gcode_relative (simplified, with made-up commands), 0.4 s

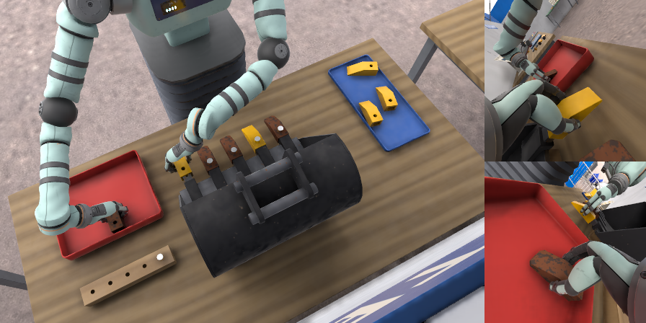R 410 -444 24, 0 0 -100, 0 100 0, 34, tips 13 14 105, 20 61 106, 6 61 105. L 363 -201 65, 1 1 -100, 1 100 1, 33, tips 13 -16 105, 18 -61 105, 3 -61 106. Base. Camera 895 -206 1051, -41 16 -90, 44 90 -4

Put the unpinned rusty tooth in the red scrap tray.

T1 G91 G1 X-0.4 Y-0.1 Z11.7 A0.0 B0.0 C0.0 S39.5
T1 M100 (thumb) -0.1 -10.2 1.1
T1 M100 (index) 0.5 6.0 0.7
T1 M100 (middle) 0.2 5.9 1.0
T2 G91 G1 X20.7 Y0.0 Z-0.3 A0.0 B0.0 C0.0 S18.0
